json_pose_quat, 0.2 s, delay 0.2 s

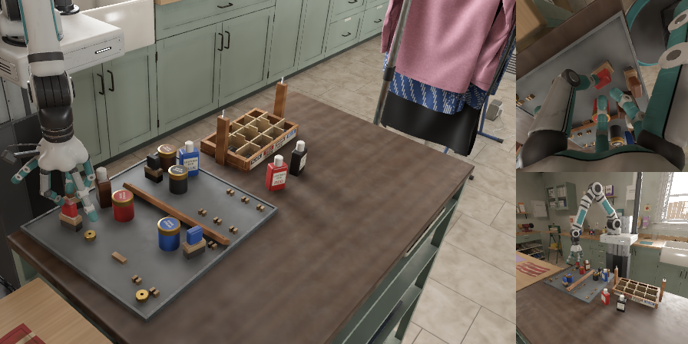R 425 -209 981, 0 0 -100, -11 99 0, 27, tips 0 -22 147, 113 -37 129, 13 17 147, -13 17 147, -108 -35 134. Base. Camera 1215 -725 1683, -43 70 -57, 82 57 9
{"arm": {"position": [0.425, -0.209, 0.981], "rotation": [0.001, -0.057, 0.998, -0.002], "gripper": 0.027, "thumb": [0.000, -0.022, 0.147], "index": [0.113, -0.037, 0.129], "middle": [0.013, 0.017, 0.147], "ring": [-0.013, 0.017, 0.147], "little": [-0.108, -0.035, 0.134]}, "base": [0.000, 0.000, 0.000]}

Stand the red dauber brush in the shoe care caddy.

{"arm": {"position": [0.425, -0.210, 0.958], "rotation": [0.000, -0.076, 0.997, 0.001], "index": [0.113, -0.037, 0.130], "middle": [0.013, 0.018, 0.147], "ring": [-0.012, 0.017, 0.147], "little": [-0.112, -0.036, 0.130]}}
